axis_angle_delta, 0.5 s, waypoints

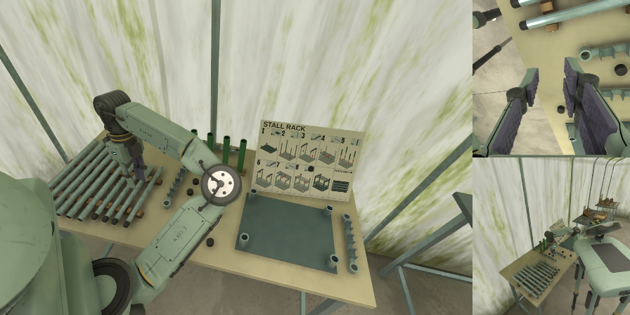R 369 320 192, -3 -22 -97, 85 51 -14, 29. Base. Camera 344 -230 781, 43 57 -70, 84 -53 9

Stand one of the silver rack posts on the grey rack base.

position: 1.1 4.0 -5.7; rotation: -0.19 -0.08 -0.98 33.7
base: 0.0 0.0 0.0
